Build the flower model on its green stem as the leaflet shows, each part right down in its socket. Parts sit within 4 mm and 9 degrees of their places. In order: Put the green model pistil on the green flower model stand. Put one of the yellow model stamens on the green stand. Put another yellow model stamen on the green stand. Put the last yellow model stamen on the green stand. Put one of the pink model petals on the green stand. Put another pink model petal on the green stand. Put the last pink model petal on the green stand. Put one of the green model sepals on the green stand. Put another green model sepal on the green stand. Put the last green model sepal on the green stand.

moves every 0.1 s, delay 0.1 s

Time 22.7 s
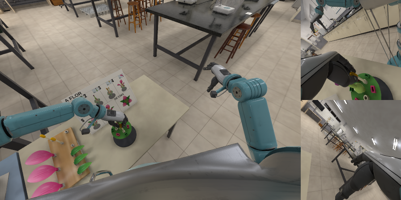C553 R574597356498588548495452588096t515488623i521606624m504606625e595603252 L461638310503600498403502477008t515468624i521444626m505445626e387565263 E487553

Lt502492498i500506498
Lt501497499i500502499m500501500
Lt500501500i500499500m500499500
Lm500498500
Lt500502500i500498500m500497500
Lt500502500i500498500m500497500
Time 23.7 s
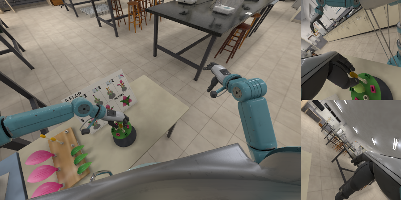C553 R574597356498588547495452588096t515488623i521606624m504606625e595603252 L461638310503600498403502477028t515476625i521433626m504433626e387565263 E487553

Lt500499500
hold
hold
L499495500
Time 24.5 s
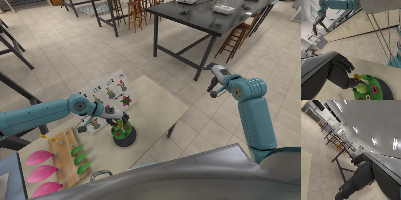C553 R574597356498588547495452588096t515488623i521606624m504606625e595603252 L461630310503600498403502476029t515475625i521431626m504432626e386562263 E487553

L476468494500490500500
L458482491500483500500
L444496490500477500500
L436509490500473500500
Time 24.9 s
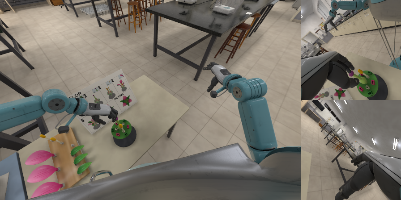C553 R574597356498588548495452588096t515488623i521606624m504606625e595603252 L448620307503600498409502459029t515475625i521431626m504431626e377554254 E487553

L434516492501472500500
L433520494501472501500e487490456
L433521494500472501500
L433521495500472501500
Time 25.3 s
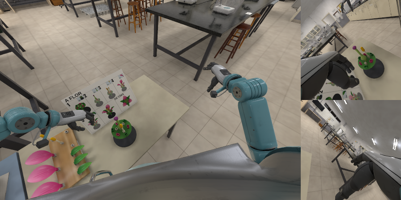C553 R574597356498588548495452588096t515488623i521606624m504606625e595603252 L417627304503600501437503423029t515475625i521431626m504431626e368549229 E487553

L433523494500473501500
L434523495501473501500
L434524495501473501500
L434524495501473501500
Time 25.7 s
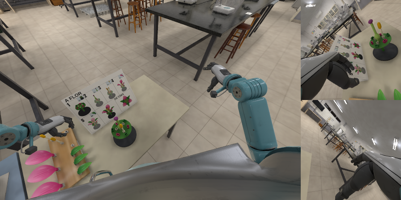C553 R574597356498588548495452588096t515488623i521606624m504606625e595603252 L389637302502600502472503404029t515475625i521431626m504431626e367548221 E487553

L435525496500474501500
L438525497500475501500
L443525499500478501500
L457525500500484501500
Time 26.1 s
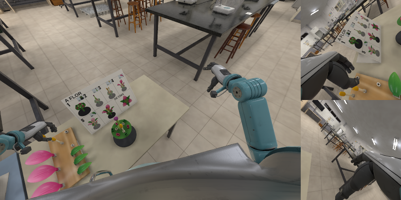C553 R574597356498588547495452588096t515488623i521606624m504606625e595603252 L363647300501600503507503400029t515475625i521431626m504431626e368552221 E487553

L473525501500490501500
L488520502
L496514501
L498507502
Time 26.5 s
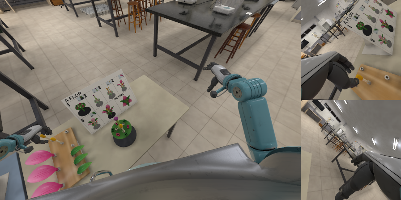C553 R574597356498588547495452588096t515488623i521606624m504606625e595603252 L356656300500600503516503401029t515475625i521431626m504431626e370557226 E487553

L499503500500500500500
hold
hold
hold
L501507501
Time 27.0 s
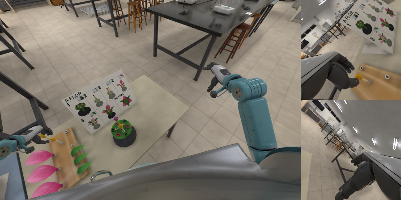C553 R574597356498588548495452588096t515488623i521606624m504606625e595603252 L356656300500600503516503401029t515475625i521431626m504431626e370557227 E487553

L501515501
L501519501501500500500
L500518501
L499511500
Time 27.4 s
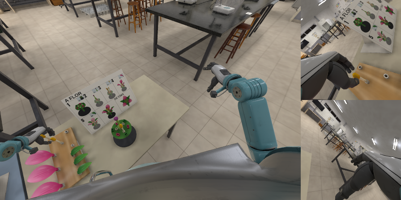C553 R574597356498588547495452588096t515488623i521606624m504606625e595603252 L356661300500600504516504401029t515475625i521431626m504431626e371560230 E487553

L499504500
hold
hold
hold
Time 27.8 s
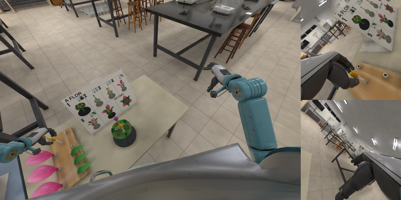C553 R574597356498588547495452588096t515488623i521606624m504606625e595603252 L356664301500600504516504401029t515475625i521431626m504431626e372560233 E487553

hold
Lt500496500i500505500m500504500
Lt500494500i500507500m500506500
Li500507500m500506500
Lt500495500i500507500m500506500
Lt500495500i500507500m500506500
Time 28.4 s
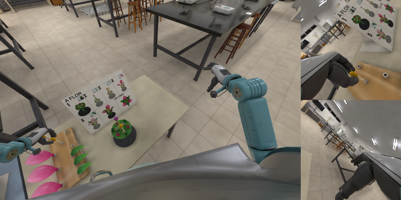C553 R574597356498588547495452588096t515488623i521606624m504606625e595603252 L356664301500600504516504401018t515470625i521437626m504437626e372560233 E487553

Lt500495500i500507500m500506500
Lt500500499i500502499m500506499
Lt500500499m500506499
Lt500497499i500503498m500501499
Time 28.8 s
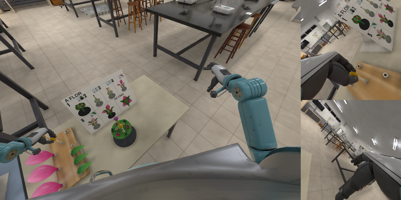C553 R574597356498588548495452588096t515488623i521606624m504606625e595603252 L356664301500600504516504401011t515469625i521442626m504444626e372560233 E487553

Lt500492499i500507499
Lt501488497i500508498m500501499
hold
L500499500m500503499
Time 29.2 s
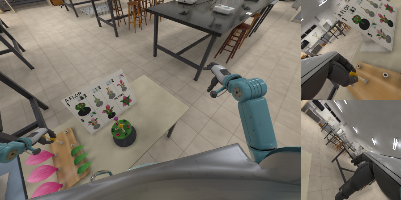C553 R574597356498588547495452588096t515488623i521606624m504606625e595603252 L356664301500600504516504401008t515467625i522444626m504444625e372560233 E487553

L500496500t501491498i499508498
L500492500e499499487
L501484500e498500479
L501477499t502489497e495496477
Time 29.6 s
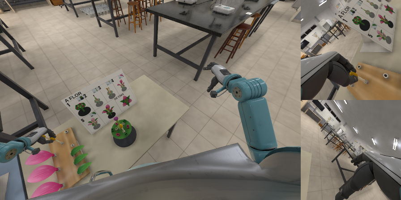C553 R574597356498588547495452588096t515488623i521606624m504606625e595603252 L356662300500600504516504401008t515468625i522444626m504445625e371560229 E487553

L508474501i499508497e496494476
L517474502500500500500e497495477
L531475504500499500500e498496481
L544476507500499500500t502488497
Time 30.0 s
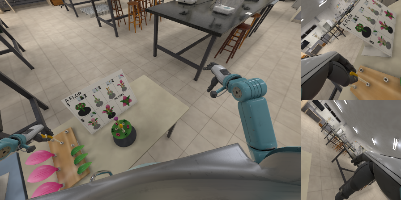C553 R574597356498588547495452588096t515488623i521606624m504606625e595603252 L361652301500600503516503401008t515467625i522444626m504445625e370558219 E487553

L555477509500499500500t502487496i498509496m500503498
L560477509500498500500
L563477509
L564478509500498500500m500503499
